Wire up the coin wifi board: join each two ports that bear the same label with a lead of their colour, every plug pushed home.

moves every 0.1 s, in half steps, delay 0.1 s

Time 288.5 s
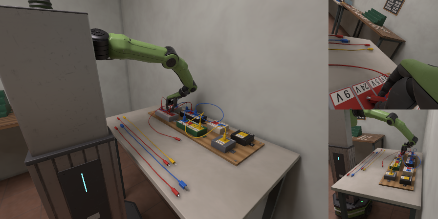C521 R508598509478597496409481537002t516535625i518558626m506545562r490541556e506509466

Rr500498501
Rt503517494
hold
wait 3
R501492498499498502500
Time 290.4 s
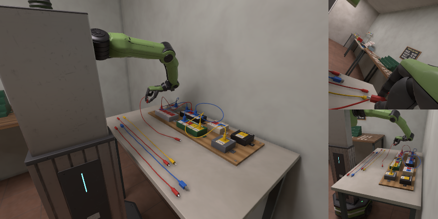C521 R466583515449586494415448488002t516535625i518558626m506545562r490540557e502503476

R405558481534502498500
R406558475537504495500
R411548473536506494500
R445528481524506496500
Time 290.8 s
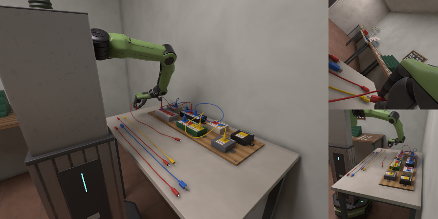C521 R446594511450585515414454477002t516535625i518558626m506545562r490540557e503506473

R481512494
hold
hold
R500500500
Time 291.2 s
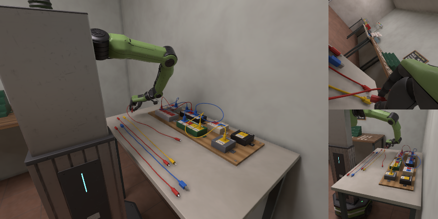C521 R441596510451584523413457475002t516535625i518558626m506545562r490540557e504508470

hold
hold
R498500499
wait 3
B500500497
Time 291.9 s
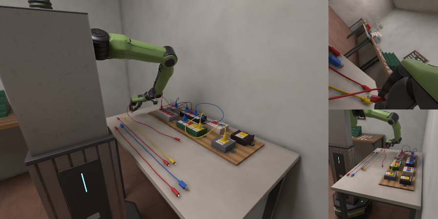C521 R441596510451584523413457475002t516535625i518558626m506545562r490540557e504508470

B500500488
B500500475
R503500499 B500500461
B500500449
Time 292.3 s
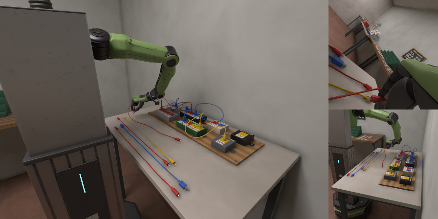C521 R448596507453584526412457481002t516535625i518558626m506545562r490540557e509508463

B500500439
B500500432
B500500427
R501500498 B500500423
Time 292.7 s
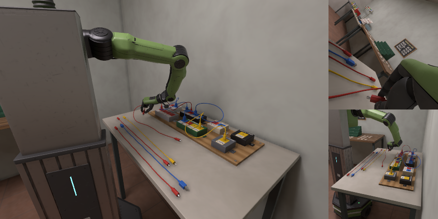C521 R466596498458584533410457496002t516535625i518558626m506545562r490540557e517508447

B500500422
B500500423
B500500428
B500500434
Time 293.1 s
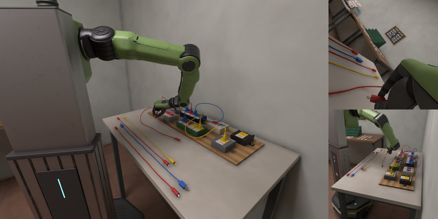C521 R490597478467584543412457519002t516535625i518558626m506545562r490540557e527508413

B500500443
B500500453
B500500465
R498498504 B500500478
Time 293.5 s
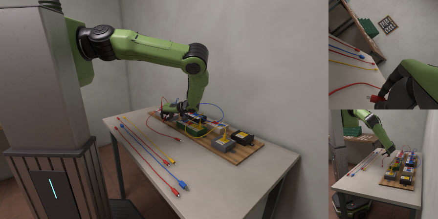C521 R500597464474584547415457531002t516535625i518558626m506545562r490540557e528508395

B500500491
R497498503
R497500501
hold
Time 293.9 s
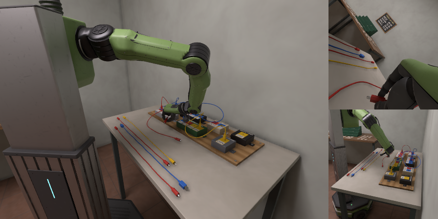C521 R501596463475584547416457533002t516535625i518558626m506545562r490540557e528508393

hold
R484492521505500498500
R469482545511500494500
R454466567517500492500
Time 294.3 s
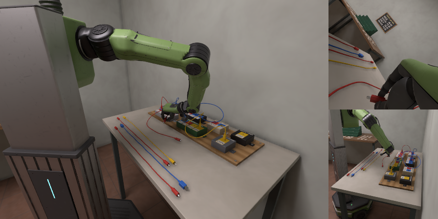C521 R498595468476583551415457531002t516535625i518558626m506545562r490540557e528509394

R450454581521502492500
R455444589523504488500
R468438591525508483500
R492442595528516477500
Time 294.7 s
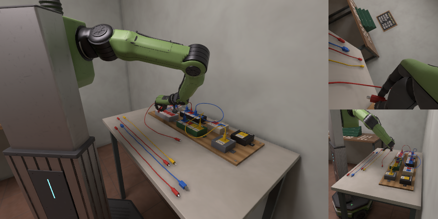C521 R490583486486576564412461527002t516535625i518558626m506545562r490540557e528509397

R517452593531524470500
R545478580532536464500
R560506560531544461500
R550536531525546465500
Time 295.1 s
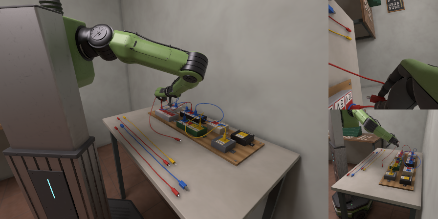C521 R498577504519559578412475541002t516535625i518558626m506545562r490540557e525521394

R526556510517542468500
R506566501509536471500
R495564502503530475500
R495542502499518484500
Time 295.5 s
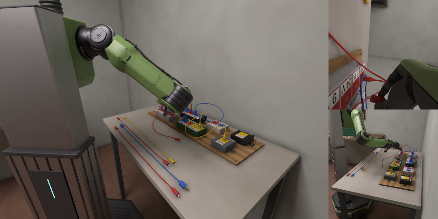C521 R503589505551546573422489561002t516535625i518558626m506545562r490540557e506547386

hold
R500502500
hold
hold
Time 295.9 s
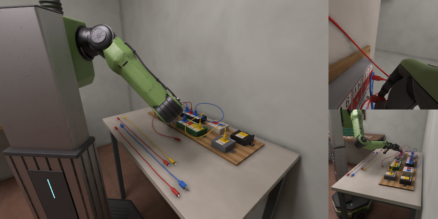C521 R503591505554545571423491564002t516535625i518558626m506545562r490540557e503551386

hold
hold
R506502496500496500500
R510504492500494500500
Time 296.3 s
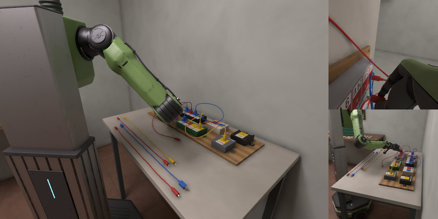C521 R503591505554545572423491563002t516535625i518558626m506545562r490540557e503551386

R509510489500494500500
R506512492
hold
R500502500
